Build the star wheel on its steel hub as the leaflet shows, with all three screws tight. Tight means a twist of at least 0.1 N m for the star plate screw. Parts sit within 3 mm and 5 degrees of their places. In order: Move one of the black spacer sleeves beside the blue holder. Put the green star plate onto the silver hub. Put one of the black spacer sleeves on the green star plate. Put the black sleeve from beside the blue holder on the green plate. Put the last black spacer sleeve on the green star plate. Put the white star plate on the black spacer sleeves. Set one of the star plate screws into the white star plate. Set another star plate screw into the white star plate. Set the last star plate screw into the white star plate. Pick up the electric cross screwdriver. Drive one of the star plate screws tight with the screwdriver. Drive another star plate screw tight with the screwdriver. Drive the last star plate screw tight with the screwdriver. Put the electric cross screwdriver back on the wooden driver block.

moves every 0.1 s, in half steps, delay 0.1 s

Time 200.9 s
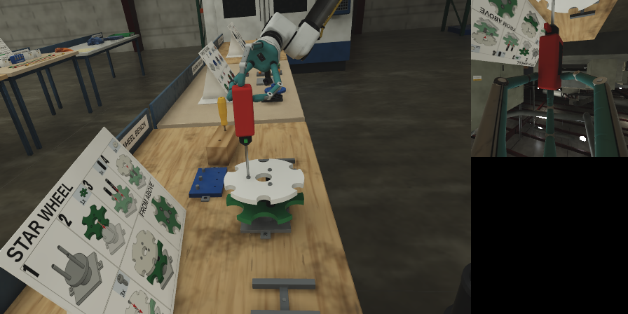C528 R498548416468529410578455458038t500471702i525517698m487509695e594475501

R502496494500478500500i484488496m510496497
R512494497500494500500
R508496499i484488495
hold
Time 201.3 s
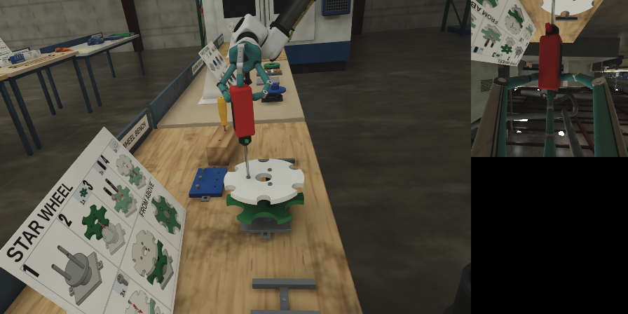C528 R498548415488529405586455475037t500472701i525517698m487510695e581473494

hold
hold
hold
hold
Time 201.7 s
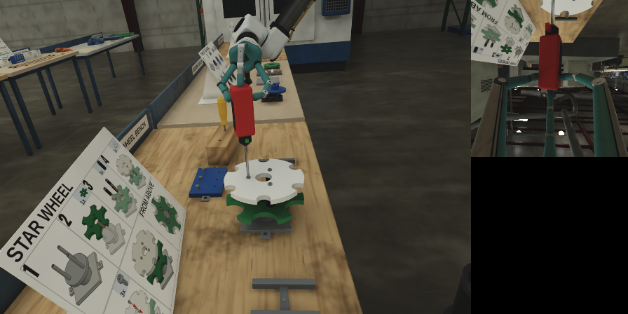C528 R498548415488529405585454475037t500472701i525517698m487510695e581473494

R502498497500506500500
R505498496500514500500
R510498497500520500500
R510496497500522500500
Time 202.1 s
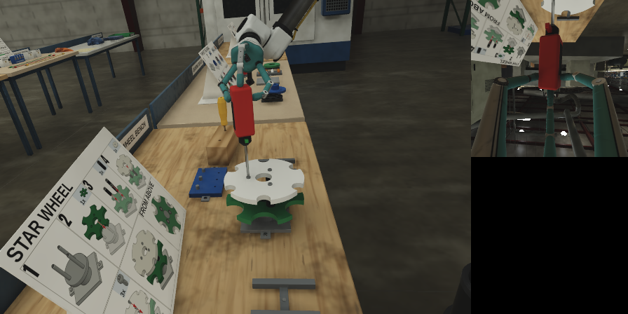C528 R498548415484529406584454471037t500472701i525517698m487510695e583473495

R508498496500520500500
R506498495500514500500
R505502496500508500500
R502504497
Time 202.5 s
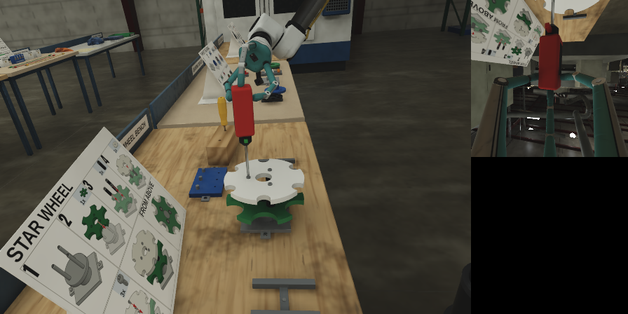C528 R498548416473529408581454462037t500472701i525517698m487510695e591474499

hold
R502506497
R502506497
R502508497
